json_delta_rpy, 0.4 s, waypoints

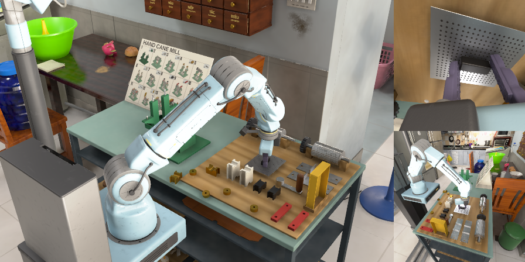R 598 -131 36, 0 0 -100, -90 -44 -1, 41. Base. Camera -564 -817 955, 64 56 -52, 65 -76 -3

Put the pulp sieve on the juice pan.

{"arm": {"position": {"x": -14.9, "y": 61.0, "z": 57.6}, "grip": 0.43}}
